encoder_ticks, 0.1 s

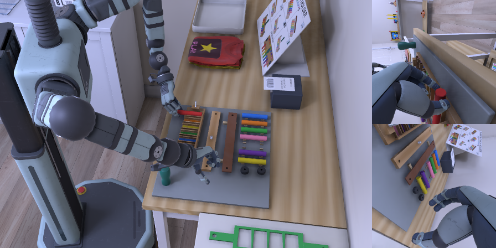R joints 155 47 -10 125 -7 7 -112, 482 -310 937, 46 -27 -85, 50 87 0, 51, tips 13 8 105, 20 71 105, 5 71 105, -8 34 56. L joints 113 13 -2 121 -49 11 -143, 412 85 814, 57 -20 -80, 33 95 -1, 11, tips 13 -23 105, 13 -56 106, 5 -37 60, -8 -34 54. Torso joints 712. Base. Camera 379 -1062 1908, 4 70 -71, 100 -9 -4
3817,2578,1937,3467,1972,2132,776,51,13,8,105,20,71,105,5,71,105,-8,34,56,3334,2192,2024,3421,1496,2172,421,11,13,-23,105,13,-56,106,5,-37,60,-8,-34,54,712,0,0,2048

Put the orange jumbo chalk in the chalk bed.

3817,2578,1937,3467,1972,2132,775,51,13,8,105,19,72,105,5,71,106,-8,34,55,3340,2192,2023,3428,1496,2173,420,10,12,-23,105,13,-56,105,5,-37,61,-8,-34,55,712,0,0,2048
